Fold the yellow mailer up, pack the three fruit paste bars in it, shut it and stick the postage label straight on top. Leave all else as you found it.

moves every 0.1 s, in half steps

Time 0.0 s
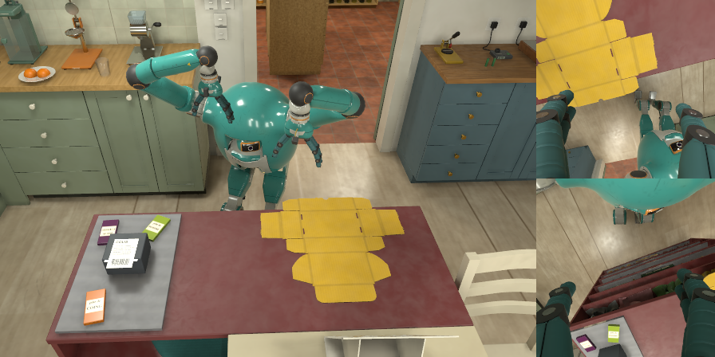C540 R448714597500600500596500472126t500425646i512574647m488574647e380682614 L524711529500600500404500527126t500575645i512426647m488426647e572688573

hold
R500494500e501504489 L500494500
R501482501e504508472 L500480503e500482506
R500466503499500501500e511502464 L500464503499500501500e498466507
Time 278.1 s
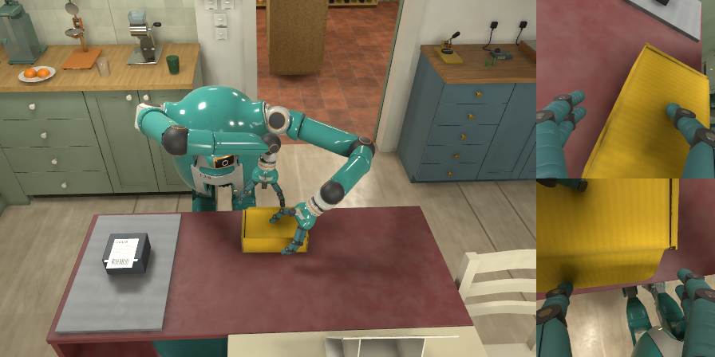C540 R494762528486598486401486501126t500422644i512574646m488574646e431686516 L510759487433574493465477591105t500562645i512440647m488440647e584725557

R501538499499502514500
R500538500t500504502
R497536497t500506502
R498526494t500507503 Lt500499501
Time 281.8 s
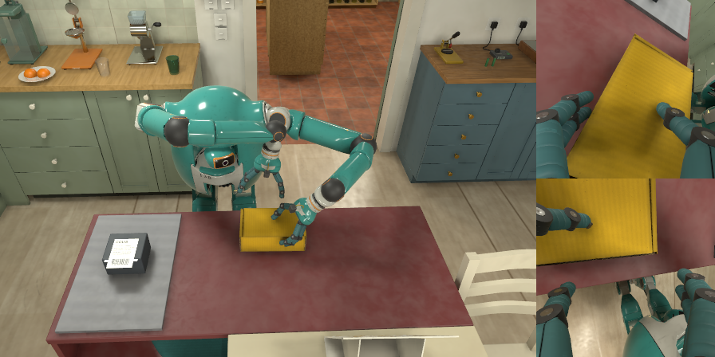C540 R493747527479597486402479502126t500425645i512574646m488574646e433680520 L510759494432573498466470589083t500549646i512451647m488447647e586723560

R500500500 L500502500t500501500i500499500m500500499
Lt500509500i500492500m500495500
Lt500506500i500494500m500496500
L500500500499500499500t500507500m500495500
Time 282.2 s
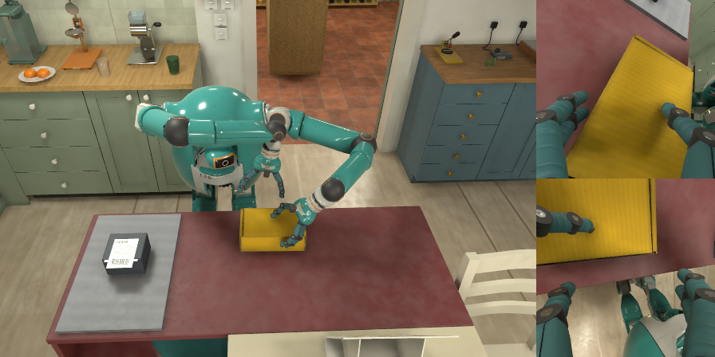C540 R493747527479597486402479502126t500425645i512574646m488574646e433680520 L510759494432573498466470589098t500558646i512443647m488442647e586723561

L500506500490500495500i500497499
L499510501481500493500
L497508503485500495500
hold
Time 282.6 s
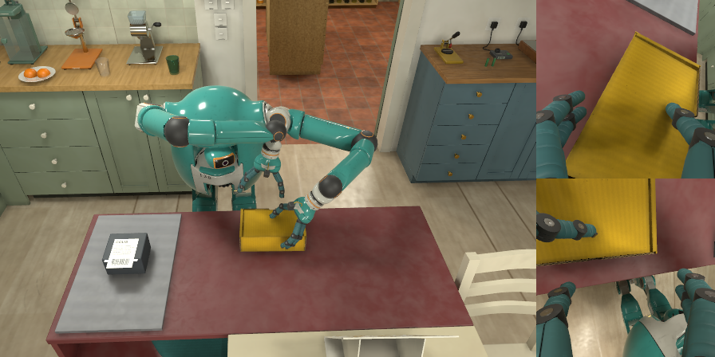C540 R493747527479597486402479502126t500425645i512574646m488574646e433680520 L510760494434575491465480592104t500562646i512440646m488440647e587721563

L499506501499500499500
Lt500499500
R497498497t500504500i500496500m500496500 L500500500t500495500i500504500m500502500
R479486476503498492500t500513500i500487500m500488500 L512468492t500487500i500512500m500511500
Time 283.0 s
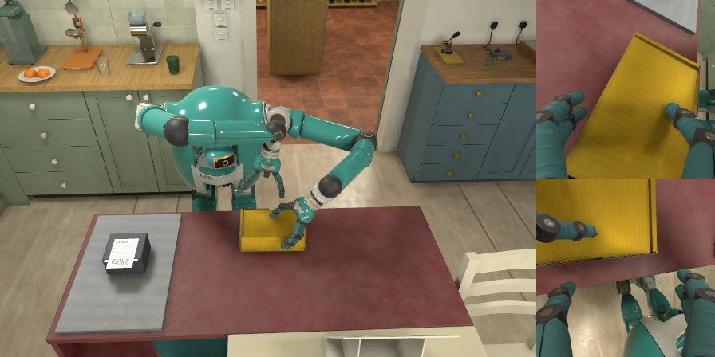C540 R493747527479597487402479502126t500426645i512573646m488573646e433680520 L510760494434575492465480592104t500561645i512441646m488441647e587721563

R455470452508498485500m500488500 L525432480499498499500i500513500
R443462439512498481500t500510500i500488500m500489500 L524432479504488496500t500491500i500513500m500511500
R441464437514498482500t500507500i500488500m500489500 L518460487513478491500t500495500i500513500m500511500
R441464437514498482500t500505500i500488500m500488500e401498473 L517480493516472488500t500496500i500513500m500511500
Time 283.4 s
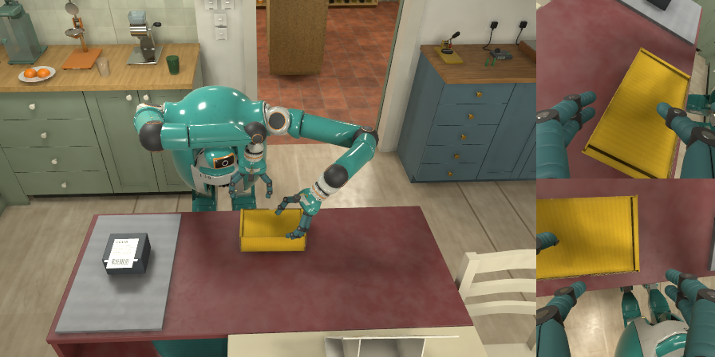C540 R483740516492599494400492500100t500440646i512557647m488558647e413680511 L515748490438578489457478588076t500549646i512456646m488454647e586715562

R443466439512498484500t500505500i500488500m500488500e406498482 L517488495518470490500t500495500i500512500m500511500
R435474442501500499500t500506500i500488500m500488500e433498490 L516490494518470490500t500493500i500512500m500512500
R428484446491500516500t500508500i500488500m500488500e463488501 L517490493518470487500t500491500i500512500m500512500
R428488449486500526500t500509500i500488500m500488500 L519492494518468487500t500489500i500506500m500512500
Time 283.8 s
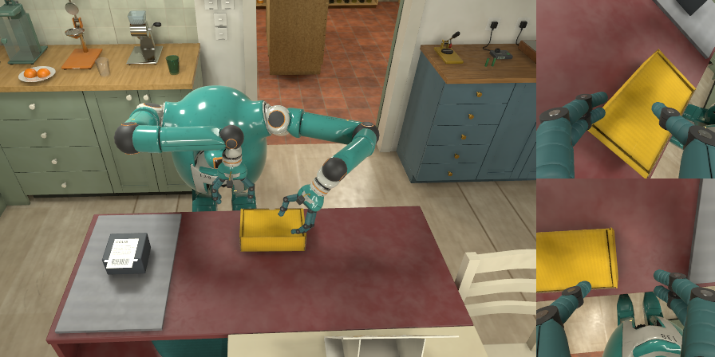C540 R469735503493600496400493499078t500447646i512542647m488543647e398678509 L518746489448584487437472572055t500541646i512471646m488467647e586711561

R428486449484502527500t500509500i500488500m500488500 L519492494518468490500t500488500i500505500m500506500
R425486449484502527500t500509500i500488500m500488500 L519492494519470488500t500488500i500504500m500506500
R427484448484500527500t500509500i500495500m500489500e482472510 L517492493519470488500t500497500i500502500m500503500
R428486446484500527500t500510500i500495500m500495500e485462519 L517492493519468488500t500490497i500510498m500511497e496492490
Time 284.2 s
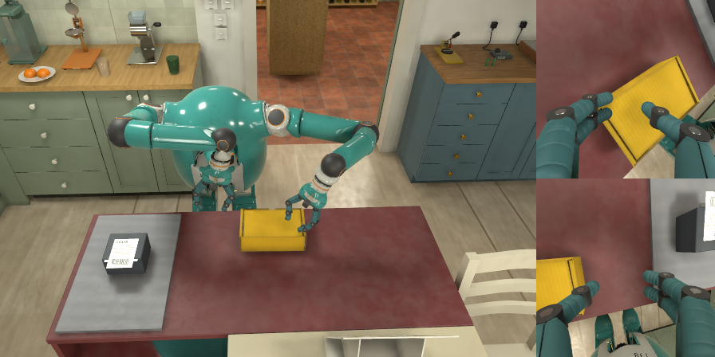C540 R453732492474595485404474501054t500458646i512529647m488529647e394674511 L523744488458590488420469551036t500529646i512476646m488476647e585708558

R428488446481500527500t500512500i500496500m500496500e487458522 L520492493518468487500t500495500i500501500m500501500e491490481
R427494448481500527500t500512500e489464521 L520494493518470487500t500489497i500507498m500507498
R425496446481502527500t500506499i500494499m500493499e486476515 L519492491516470488500t500500501i500497501m500497501
R427506445481502527500t500502500i500499500m500499500 L517494493519470488500i500497501
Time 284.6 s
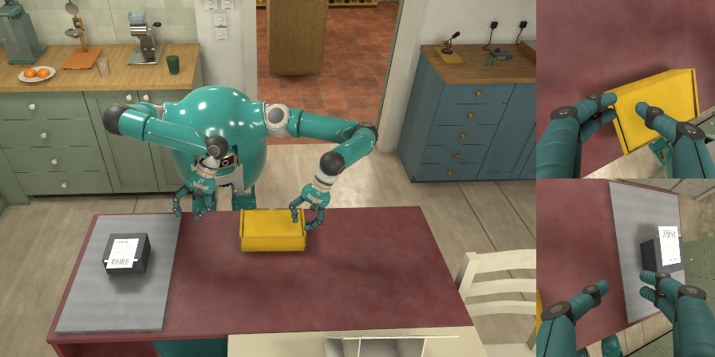C540 R436730480456586473411456506037t500471646i512525647m488525647e391667515 L527743486468594491408472527022t500521644i512481645m488481646e583707553

R427512445480500526500t500502500 L519492491519468488500m500496501
R430520445480500526500 L517492493519468488500
R431530446480500526500t500502500 L517494495516472488500
R432538448480500526500 L513496497510482491500
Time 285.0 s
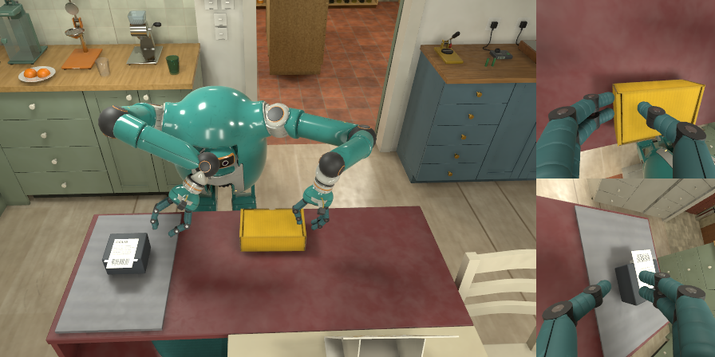C540 R421733468440571462421441514035t500473646i512525647m488525647e388669513 L531741485478597498403478501029t500524645i512478647m488478646e580706548

R435544448480500526500
R436550450480502526500
R440552454479500524500 L500500500500500500500
R463534471486500515500
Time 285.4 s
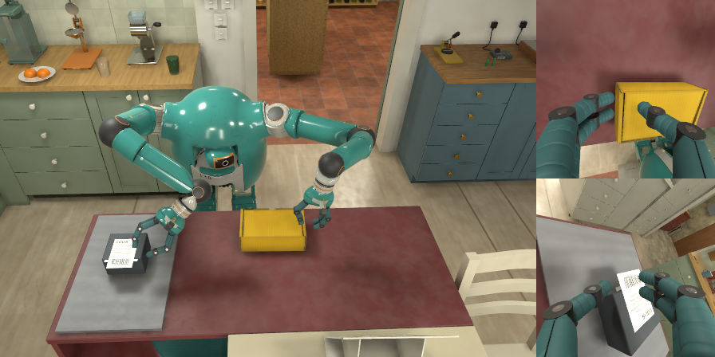C540 R407743457429553453433430524035t500473646i512525647m488525647e388676510 L532741485480598499402480498029t500524645i512478647m488478646e579706547

R488512489494500505500
R499500499
hold
hold
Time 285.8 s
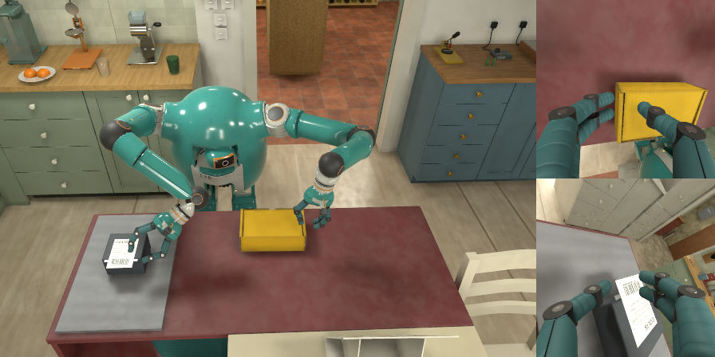C540 R405745455428550452434429526035t500473646i512525647m488525647e388677509 L532741485479598499402479498029t500524645i512478647m488478646e579706547

hold
R476530497500498500500
R451554496
R445544498e466514498
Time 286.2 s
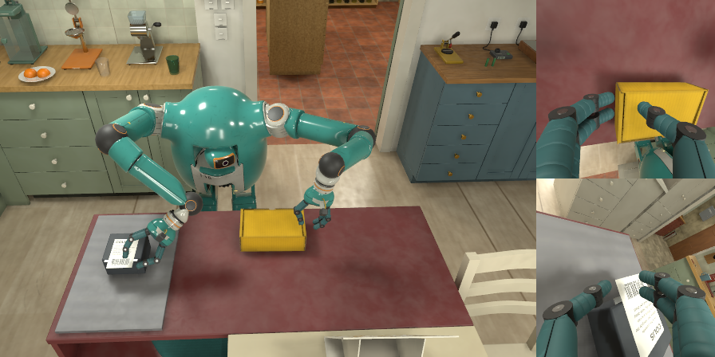C540 R398752455428550452434429525035t500473646i512525647m488525647e385680508 L532741485479598500402479498029t500524645i512478647m488478646e579706547

R456514502e468494507
R476500503
hold
R500498500
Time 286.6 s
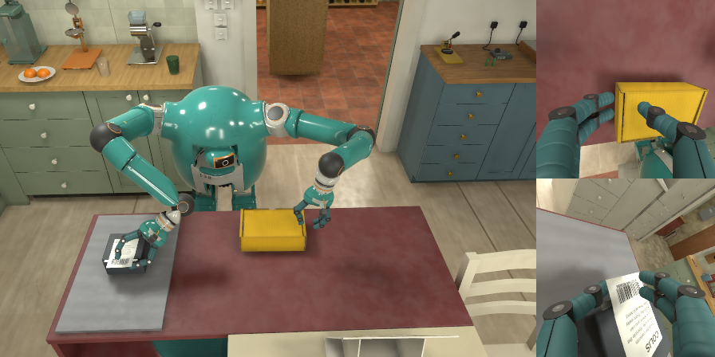C540 R394752455428550451434429525035t500473646i512525647m488525647e381680509 L532741485479598499402479498029t500524645i512478647m488478646e579706547

R500500500
Rt500504500i500496500m500496500
R499498501t500512500i500488500m500488500
R498494504t500512500i500488500m500488500
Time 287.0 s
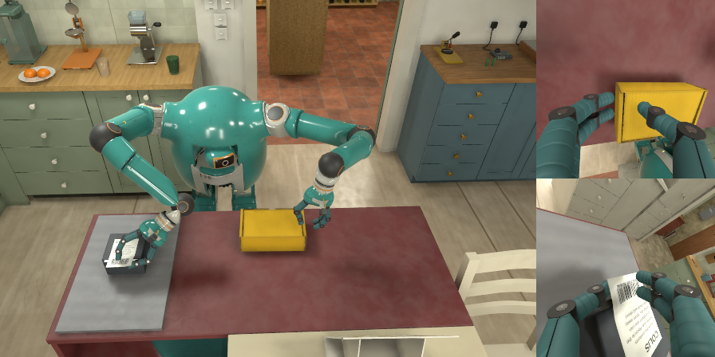C540 R394752455428550451434429525022t500479646i512519647m488519647e380679509 L532741484479598499402479498029t500524645i512478647m488478646e579706547

R498492504t500509500i500492500m500492500
R498492504t500508497i500494498m500493498
R497494505t500518492i500486494m500486494
R496494504t500526486i500479490m500479490
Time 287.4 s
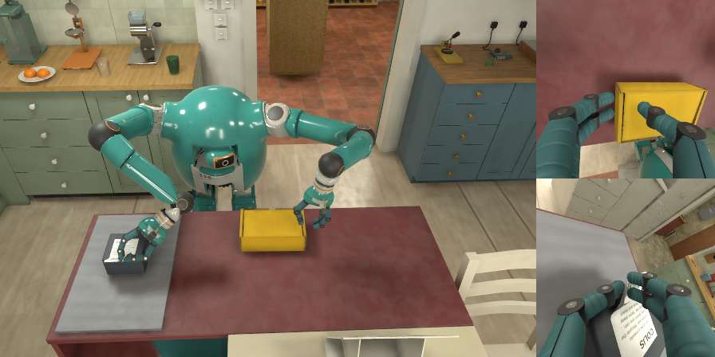C540 R393751456428550451434429525000t500492643i512510645m488506644e380678510 L532741485479598499402479498029t500524645i512478647m488478646e579706547

R494498502t500522487i500481491m500481491
R494502502t500517491i500483493m500489496
R494504502t500516492i500485494m500491497
Rt500514492i500487494m500493497
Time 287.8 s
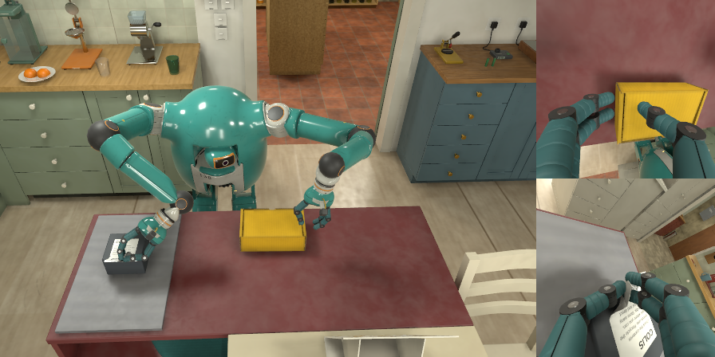C540 R393751457428550451434429525000t500493643i512508645m488503643e379678510 L532741484479598499402479498029t500524645i512478647m488478646e579706547

Rt500512494i500489495m500495498
Rt500510495i500491496m500498499
Rt500506497i500494497m500501500
Rt500503499i500497499m500503501
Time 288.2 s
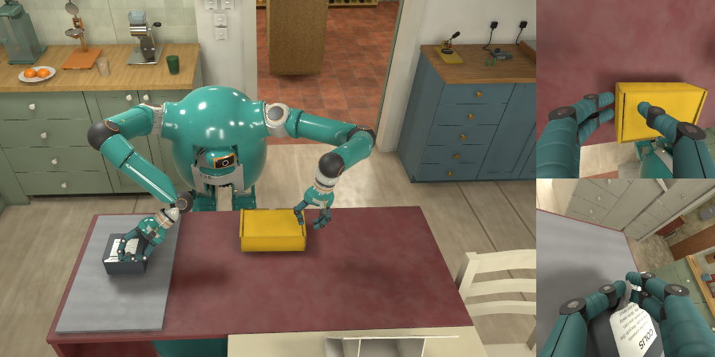C540 R393751457428550451434429525000t500493643i512508645m488504644e379678510 L532741484479598499402479498029t500524645i512478647m488478646e579706547

Rt500501500i500498499m500504501
Rt500499501i500499500m500504502
R494498502t500498501i500499500
R497482511t500498501i500501500m500502501
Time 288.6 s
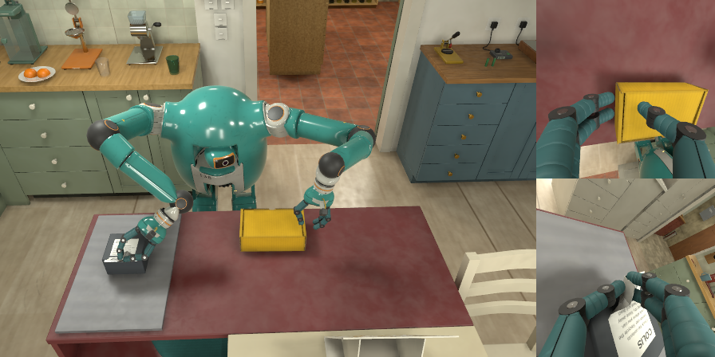C540 R393750457428550451434429525001t500490644i512509646m488508645e379678510 L532741484479598499402479498029t500524645i512478647m488478646e579706547

R496462520t500498501m500502501
R499450523t500499501
R499448523t500499500i500501500
R499448520t500499500m500501500
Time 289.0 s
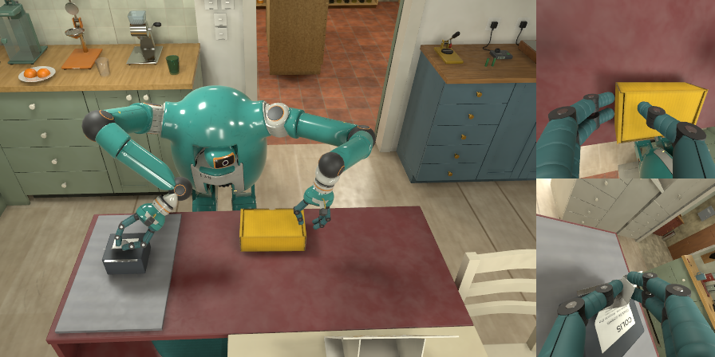C540 R392740462428550451434429525004t500488645i512510646m488510646e376672514 L532741485479598499402479498029t500524645i512478647m488478646e579706547

R499444514i500501501m500501500
R501446513m500501500
R502446509m500501500
R504446507
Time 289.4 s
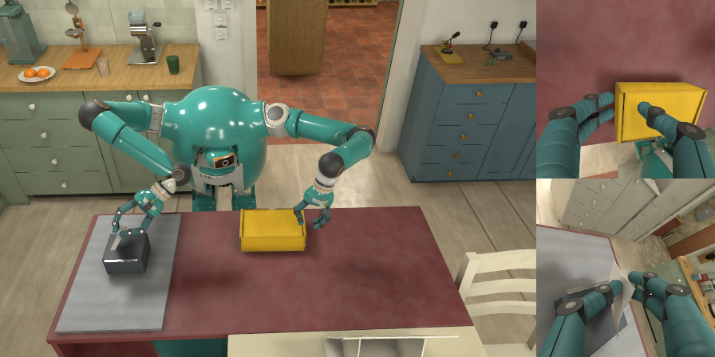C540 R393728464428550451434429525006t500488645i512511646m488511646e373666518 L532741485479598499402479498029t500524645i512478647m488478646e579706547

R502448506e497470521
R501468504
hold
hold
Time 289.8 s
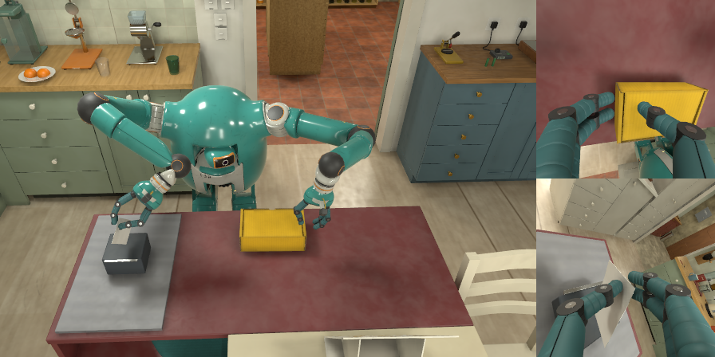C540 R393722465428550452434429525006t500488645i512511646m488511646e373662521 L532741485479598500402479498029t500524645i512478647m488478646e579706547

hold
hold
hold
hold
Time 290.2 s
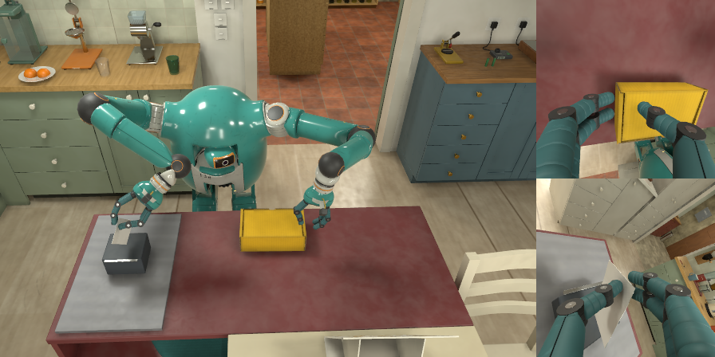C540 R393722465428549452434429525006t500488645i512511646m488511646e373662521 L532741485479598499402479498029t500524645i512478647m488478646e579706547

hold
hold
hold
hold
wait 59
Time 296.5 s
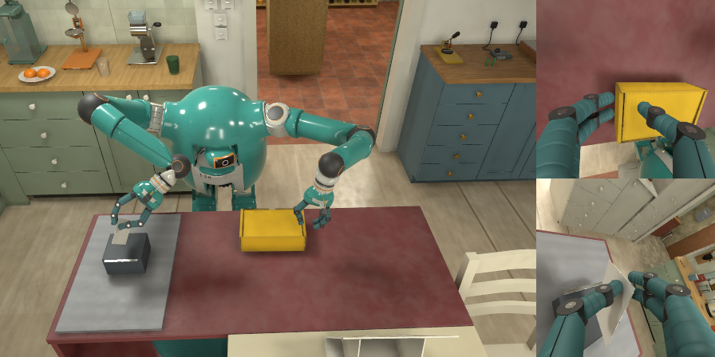C540 R393722465428550452434429525006t500488645i512511646m488511646e373662521 L532741484479598499402479498029t500524645i512478647m488478646e579706547

R520500493503482500500
R542498484504466502500
R550496485504462504500
R550498485504462504500
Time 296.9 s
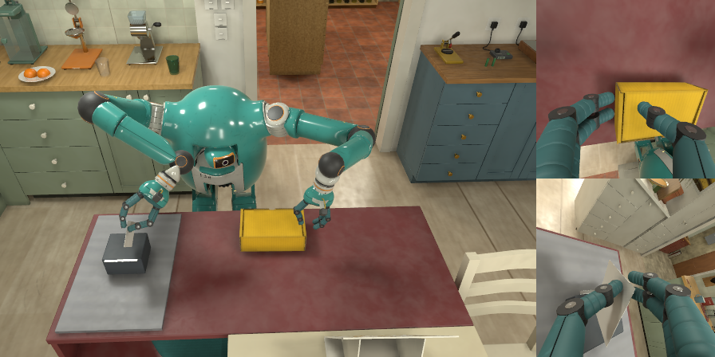C540 R401722462439550438432427508006t500488645i512511646m488511646e373661521 L532741485479598499402479498029t500524645i512478647m488478646e579706547

R552498486504460504500
R553498488503460503500
R554498489503462503500
R556496491504462504500
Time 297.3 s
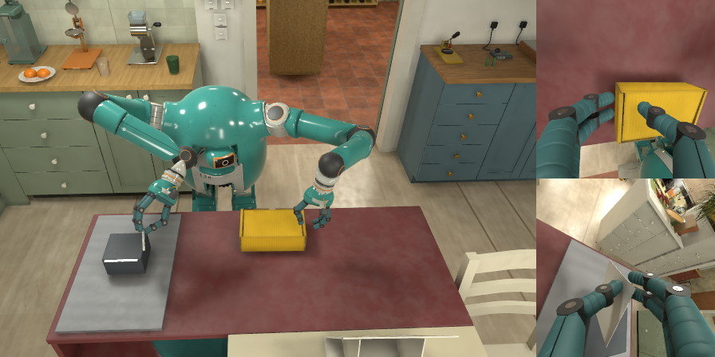C540 R413722459458550425435425487006t500488645i512511646m488511646e373660522 L532741485479598499402479498029t500524645i512478647m488478646e579706547

R557496495504460504500
R558498496503460503500e498492507
R558498499501460504500
R558496502502462506500
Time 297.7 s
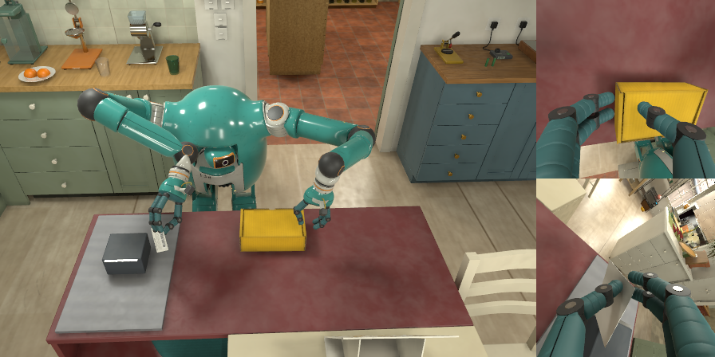C540 R427721458479551416444424467006t500488645i512511646m488511646e373659523 L532741485479598499402479498029t500524645i512478647m488478646e579706547

R558496502502462506500
R559496503501462504500
R560498508501460504500
R560498511501460504500
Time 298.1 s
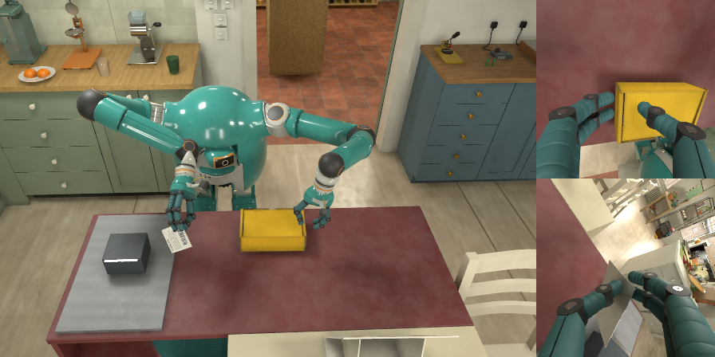C540 R440721459502552415459422452006t500488645i512511646m488511646e372659523 L532741484479598499402479498029t500524645i512478647m488478646e579706547

R559498512500460506500
R557498513500462506500e500498503
R557500516500462506500e500496503
R558500520500460506500
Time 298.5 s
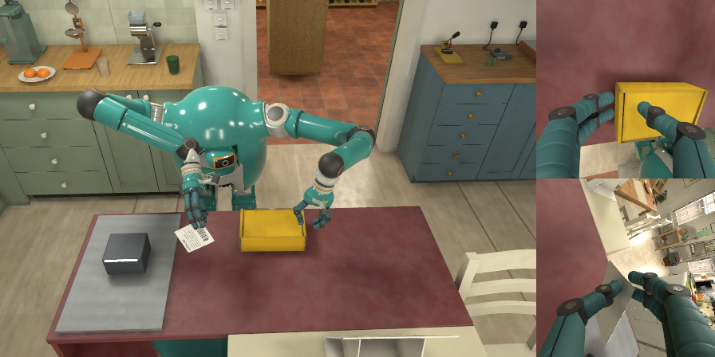C540 R453721463524553418478421443006t500488645i512511646m488511646e372659523 L532741485479598499402479498029t500524645i512478647m488478646e579706547

R557498522498460504500
R555502523498462504500
R557500525498462504500
R556502527498462504500
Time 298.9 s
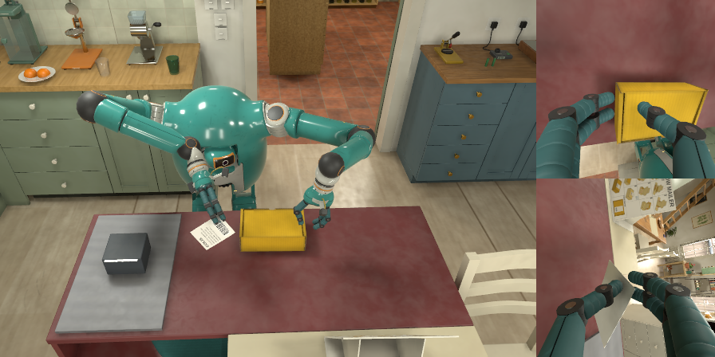C540 R466721468544553427498420440006t500488645i512511646m488511646e372660522 L532741484479598499402479498029t500524645i512478647m488478646e579706547

R552504529497462505500e504500499
R551504530497460505500e508496500
R550504533497460505500
R549502534497462503500
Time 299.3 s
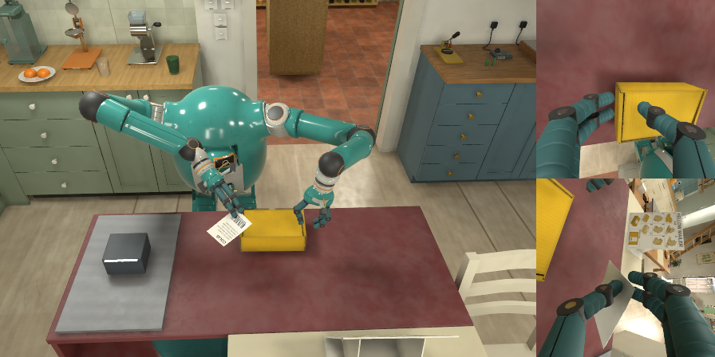C540 R478722475561554441518419444006t500488645i512511646m488511646e374660522 L532741485479598499402479498029t500524645i512478647m488478646e579706547

R546508537497462503500
R543506537496460504500
R542506538496460504500
R542508541496462504500
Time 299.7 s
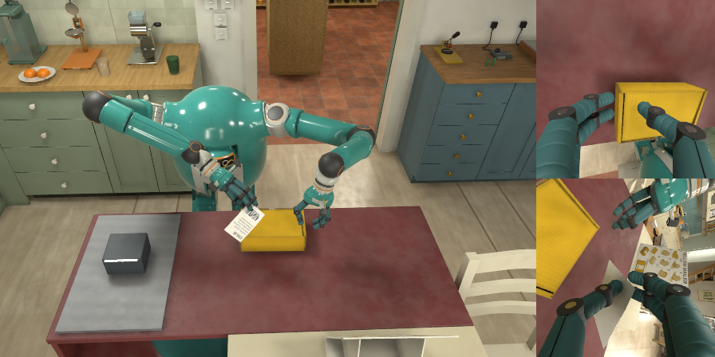C540 R487723484574554460535418454006t500488645i512511646m488511646e377660521 L532741484479598499402479498029t500524645i512478647m488478646e579706547

R540510542496462504500
R539510541494460502500
R534510542496460501500
R533512543496462501500
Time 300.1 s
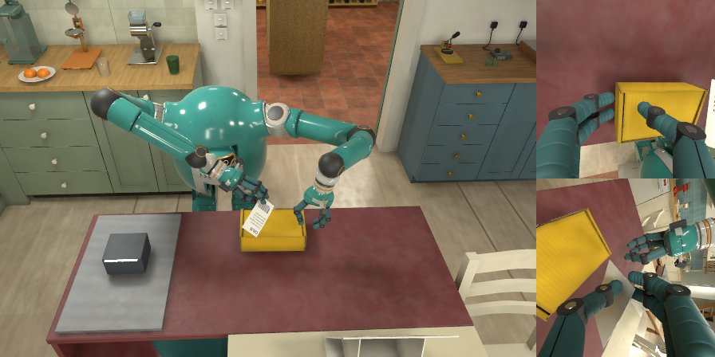C540 R495725493582554480548418469006t500488645i512511646m488511646e383658521 L532741484480598499402479498029t500524645i512478647m488478646e579706547

R531512544494462502500
R529514544494462502500
R526514544494462502500
R522514542496462501500
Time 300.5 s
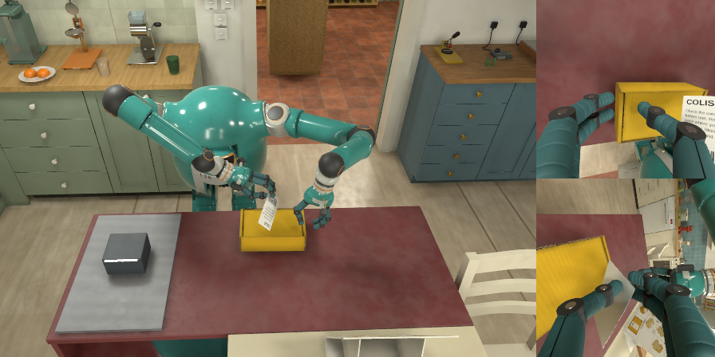C540 R501728503583555502555418487006t500488645i512511646m488511646e392656523 L532741485480598499402479498029t500524645i512478647m488478646e579706547

R522514542494460500500
R520514541494464500500
R513510526497478500500
hold
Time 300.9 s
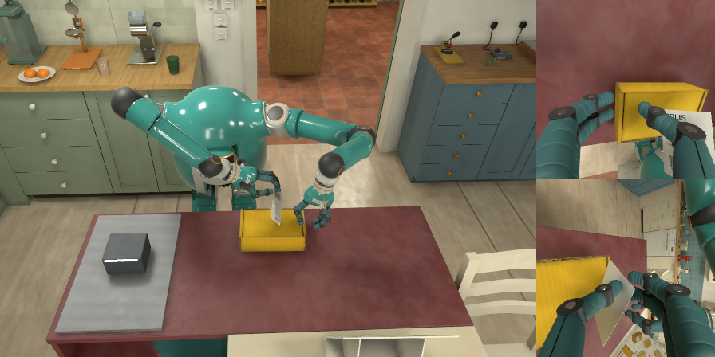C540 R505731510581556517556417501006t500488645i512511646m488511646e398657522 L532741484479598499402479498029t500524645i512478647m488478646e579706547

R500500500500498500500
hold
hold
hold
